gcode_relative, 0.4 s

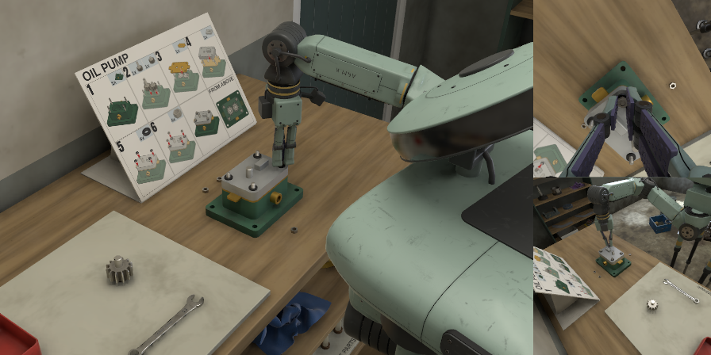R 666 -185 113, 0 0 -100, -89 45 0, 11. Base. Camera -154 598 848, 61 -55 -57, -67 -75 1

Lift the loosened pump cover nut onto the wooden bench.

G91 G1 X0.2 Y-0.3 Z-0.1 A-0.1 B0.0 C34.2 S0.0
